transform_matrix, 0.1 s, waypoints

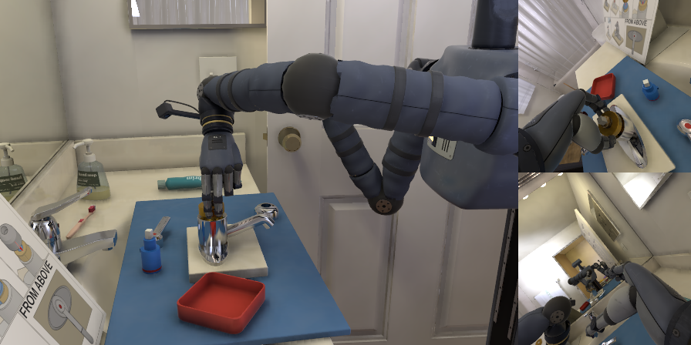R 493 -228 290, 62 78 -5, 75 -58 30, 96, tips 15 -12 123, 21 106 124, 4 106 125, -13 107 122, -28 104 102. L 559 30 118, -1 0 -100, 7 -100 -1, 41, tips 13 -16 124, 24 -73 126, 6 -70 125, -10 -40 61, -21 -40 55. Base. Camera 493 870 453, -2 -95 -31, -100 3 -1
right matrix: -0.207 0.754 0.624 0.493 0.230 -0.582 0.780 -0.228 0.951 0.305 -0.053 0.290; gripper: 0.096; thumb: 0.015 -0.012 0.123; index: 0.021 0.106 0.124; middle: 0.004 0.106 0.125; ring: -0.013 0.107 0.122; little: -0.028 0.104 0.102
left matrix: 0.997 0.074 -0.009 0.559 0.074 -0.997 0.005 0.030 -0.008 -0.005 -1.000 0.118; gripper: 0.041; thumb: 0.013 -0.016 0.124; index: 0.024 -0.073 0.126; middle: 0.006 -0.070 0.125; ring: -0.010 -0.040 0.061; little: -0.021 -0.040 0.055
base: 0.000 0.000 0.000

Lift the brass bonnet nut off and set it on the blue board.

right matrix: -0.211 0.758 0.618 0.494 0.228 -0.576 0.785 -0.227 0.950 0.307 -0.051 0.290
left matrix: 0.993 0.116 -0.007 0.561 0.116 -0.993 0.002 0.031 -0.007 -0.003 -1.000 0.121; gripper: 0.027; thumb: 0.017 -0.033 0.122; index: 0.023 -0.064 0.124; middle: 0.006 -0.063 0.123; ring: -0.010 -0.041 0.058; little: -0.021 -0.040 0.054
base: 0.001 0.000 0.000
